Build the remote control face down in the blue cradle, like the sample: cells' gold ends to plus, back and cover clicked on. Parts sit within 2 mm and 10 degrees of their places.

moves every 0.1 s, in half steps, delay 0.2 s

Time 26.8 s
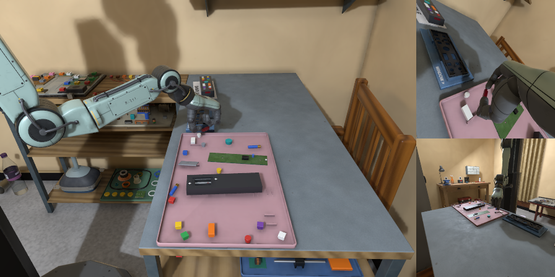C532 R496623474507600504587492548013t522533629i523578631m508552583r486549574e397576405

R487500555502544493500
R486500558502544493500
R487506555502542493500
R490512550502538493500
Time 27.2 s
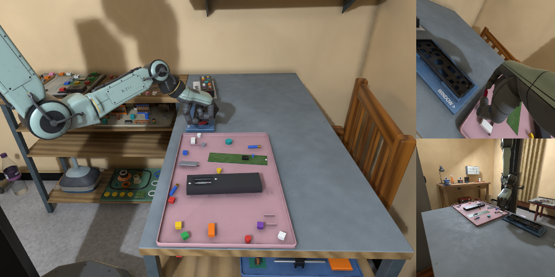C532 R493623485512599502598488518013t522533629i523578631m508552583r486549574e398574412

R493516534501526496500
R495516516499514498500
R498512505
hold
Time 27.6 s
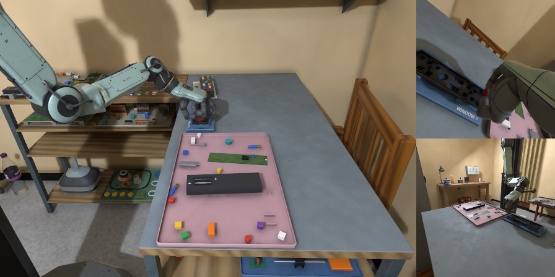C532 R491625496517599499598483491013t522533629i523578631m508552583r486549574e402571424

hold
hold
hold
R499500498502500499500
